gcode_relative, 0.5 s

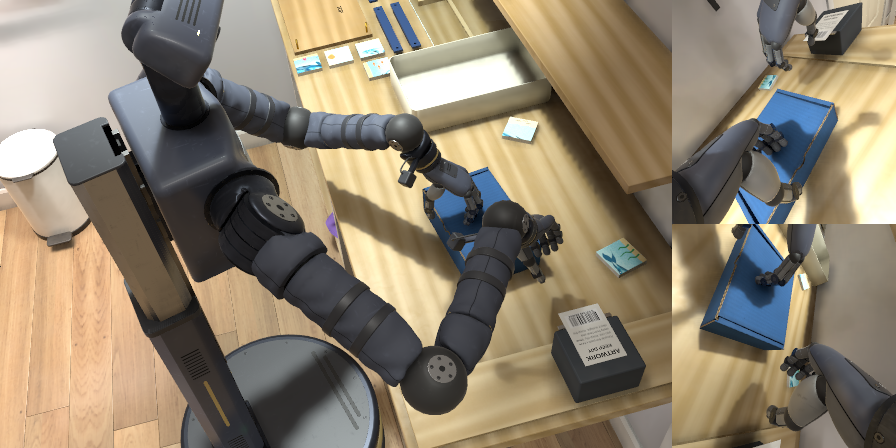R 537 -318 901, 24 -37 -90, 61 78 -16, 55, tips 15 12 124, 21 82 125, 4 81 125, -13 82 122, -27 83 109. L 477 -102 869, -11 1 -99, -78 61 10, 57, tips 15 -11 124, 21 -83 125, 4 -83 125, -13 -84 122, -27 -86 109. Base. Camera -60 -965 2030, 21 63 -75, 88 -45 -13

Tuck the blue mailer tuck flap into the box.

T1 G91 G1 X5.8 Y-20.9 Z-7.3 A-16.0 B11.2 C3.0 S54.6
T2 G91 G1 X0.0 Y0.0 Z0.0 A0.0 B0.0 C0.0 S57.6
